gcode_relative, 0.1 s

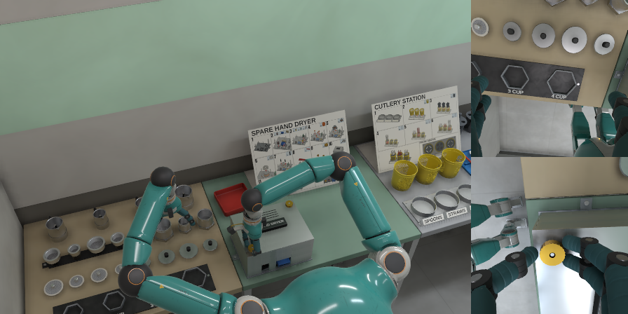R 369 86 1000, -1 -1 -100, 100 -7 -1, 26, tips 0 -21 145, 12 22 147, -12 22 147. L 485 328 1085, 0 0 -100, 0 -100 0, 126, tips 0 75 145, 12 -74 147, -12 -74 147. Base. Camera -549 521 2346, 68 -28 -68, -39 -92 -1

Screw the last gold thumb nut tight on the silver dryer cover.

T1 G91 G1 X0.0 Y-0.4 Z0.0 A0.2 B0.2 C11.8 S26.0
